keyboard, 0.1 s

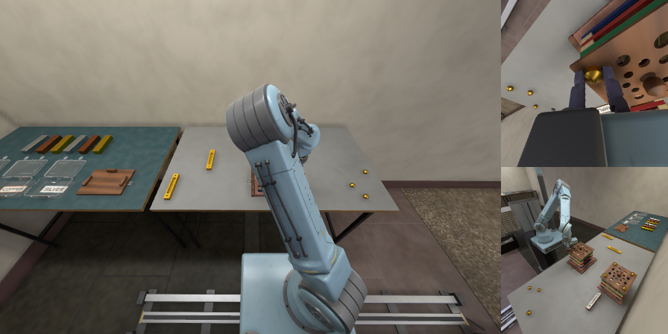R 184 554 456, -1 100 -1, -92 0 40, 25. Base. Camera 713, 0 75 66, 100 0 0

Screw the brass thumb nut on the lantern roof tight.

> s1 e6 z12
